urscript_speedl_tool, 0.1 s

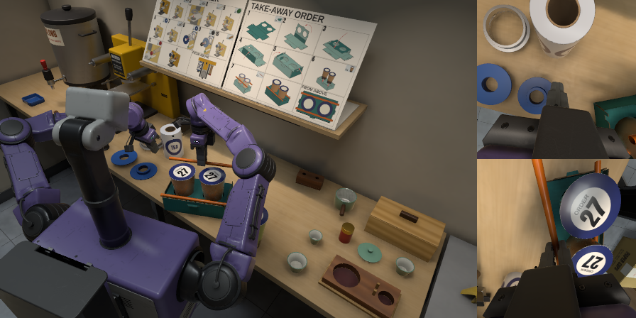R -125 724 902, -2 100 -9, -19 -9 -98, 11. L -327 763 1025, 20 93 32, 86 0 -51, 0. Base. Camera 867, 1 62 78, 100 -1 0

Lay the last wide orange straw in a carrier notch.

speedl(in_tool([-0.004, 0.009, 0.133, -0.18, -0.01, 0.00]), a=5) # right
rq_move(225) # right
speedl(in_tool([0.000, 0.000, 0.000, 0.00, 0.00, 0.00]), a=5) # left
rq_move(255) # left
set_base([0.000, 0.000, 0.00])
